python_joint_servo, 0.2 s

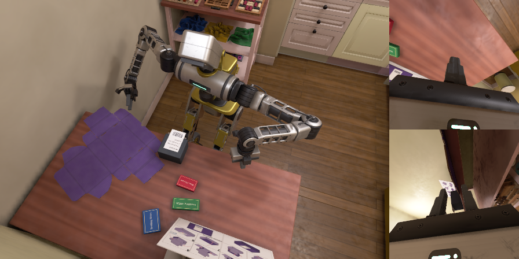R joints 98 123 -147 107 16 57 -57, 269 -388 863, 81 58 0, 0 0 -100, 32. L joints 136 82 -115 126 -81 103 -97, 329 351 1011, 9 10 -99, -64 77 2, 0. Torso joints 357. Base. Camera 800 428 2059, -42 -29 -86, -53 85 -3
right.servo_j([1.719, 2.145, -2.558, 1.861, 0.283, 0.986, -1.000])
right.gripper.move(0.032)
left.servo_j([2.371, 1.426, -2.007, 2.205, -1.411, 1.797, -1.694])
left.gripper.move(0.000)
torso.move(0.357)
base.move(0.000, 0.000, 0.000)

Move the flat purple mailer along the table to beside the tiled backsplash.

right.servo_j([1.592, 1.979, -2.555, 1.886, 0.524, 0.987, -1.204])
left.servo_j([2.371, 1.426, -2.007, 2.206, -1.412, 1.797, -1.693])
base.move(0.000, 0.000, -0.001)
